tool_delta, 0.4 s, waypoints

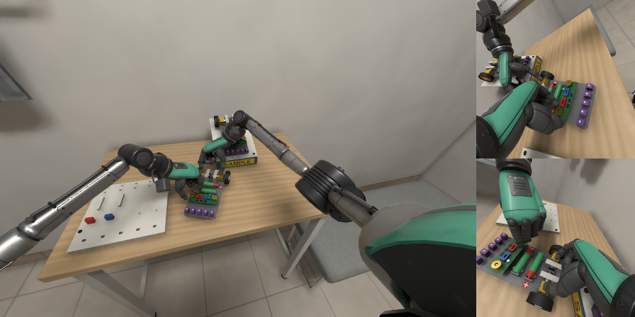R -84 443 470, -4 94 -33, -99 0 12, 36, tips 16 11 125, 15 82 126, 6 43 75, -10 40 66, -21 39 59. L -136 443 360, 0 100 0, -77 0 -64, 16, tips 15 -25 125, 15 -68 126, 7 -43 74, -10 -41 65, -21 -39 59. Base. Head -24 34. Camera 1345, 2 63 78, 100 -4 0

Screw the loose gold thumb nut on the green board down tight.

R497499509499501500499t496500499i500500500m500500500r499500499l500500500 L499500501500500419496t500497499i500502500m500500499r500501501l501500500 B500500499 E501500
